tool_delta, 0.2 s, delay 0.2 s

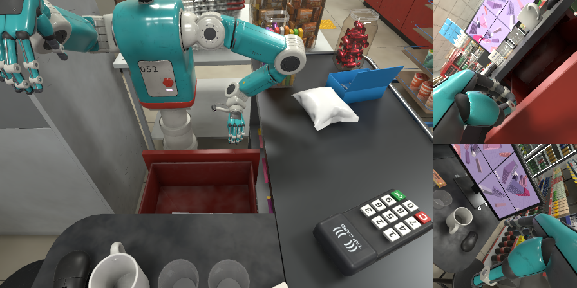R -220 157 291, 0 100 0, -2 0 -100, 63, tips 10 -8 81, 14 69 82, 3 70 83, -8 70 80, -19 69 68. L 20 550 538, -12 82 -56, -1 56 83, 0, tips 10 -29 79, 12 -35 81, 3 -35 81, -8 -39 80, -18 -40 72. Camera 1359, -3 72 69, 100 4 0

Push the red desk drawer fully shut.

R500500500500500500500 L496561560504493500505t500506503i502497502m500497502r500500500l500500500
